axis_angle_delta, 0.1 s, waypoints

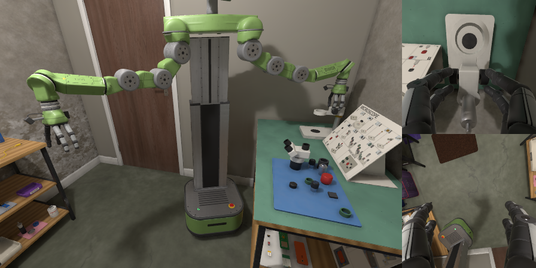R 431 -696 997, 15 2 -99, -58 -81 -10, 126, tips 18 -74 147, 18 74 147, -18 74 147, -18 -74 147. L 72 813 966, 0 0 -100, -93 37 0, 57, tips 18 36 147, 18 -37 146, -18 -37 147, -18 37 147. Base. Camera 1175 -187 1348, -90 9 -42, 11 99 -3

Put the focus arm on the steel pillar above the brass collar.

right position: 0.0 0.1 0.1; rotation: 0.36 -0.93 0.05 0.1
left position: 0.1 -0.1 0.0; rotation: -0.72 -0.54 -0.44 0.3; gripper: 5.7; thumb: 0.0 0.0 0.0; index: 0.0 0.0 0.0; middle: 0.0 0.3 0.0; ring: 0.0 -0.8 0.0
base: -0.1 0.0 0.0
